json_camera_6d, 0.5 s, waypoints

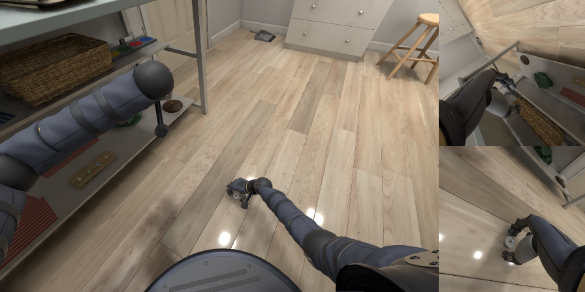R 83 250 923, 0 66 75, -78 -47 41, 45, tips 15 17 125, 23 76 125, 7 77 125, -10 40 66, -21 39 60. L -226 -151 552, -83 -8 56, -56 25 -79, 38, tips 15 -20 125, 24 -73 125, 6 -73 125, -10 -40 66, -22 -39 59. Base. Head -12 49. Camera 872, 0 -66 -75
{"right": {"position": [0.083, 0.250, 0.923], "rotation": [-0.623, 0.587, -0.517, -0.782, -0.468, 0.411], "gripper": 0.045, "thumb": [0.015, 0.017, 0.125], "index": [0.023, 0.076, 0.125], "middle": [0.007, 0.077, 0.125], "ring": [-0.010, 0.040, 0.066], "little": [-0.021, 0.039, 0.060]}, "left": {"position": [-0.226, -0.151, 0.552], "rotation": [0.076, 0.967, 0.245, -0.558, 0.245, -0.793], "gripper": 0.038, "thumb": [0.015, -0.020, 0.125], "index": [0.024, -0.073, 0.125], "middle": [0.006, -0.073, 0.125], "ring": [-0.010, -0.040, 0.066], "little": [-0.022, -0.039, 0.059]}, "base": [0.000, 0.000, 0.000], "head": [-0.201, 0.849]}

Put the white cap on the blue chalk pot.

{"right": {"position": [0.083, 0.250, 0.923], "rotation": [-0.623, 0.588, -0.516, -0.782, -0.468, 0.411], "gripper": 0.020, "thumb": [0.016, 0.035, 0.122], "index": [0.023, 0.064, 0.124], "middle": [0.006, 0.065, 0.124], "ring": [-0.010, 0.040, 0.065], "little": [-0.021, 0.039, 0.059]}, "left": {"position": [-0.226, -0.151, 0.552], "rotation": [0.076, 0.967, 0.245, -0.558, 0.245, -0.793], "gripper": 0.039, "thumb": [0.015, -0.020, 0.124], "index": [0.024, -0.074, 0.126], "middle": [0.006, -0.073, 0.125], "ring": [-0.010, -0.041, 0.065], "little": [-0.021, -0.039, 0.059]}, "base": [0.000, 0.000, 0.000], "head": [-0.201, 0.849]}
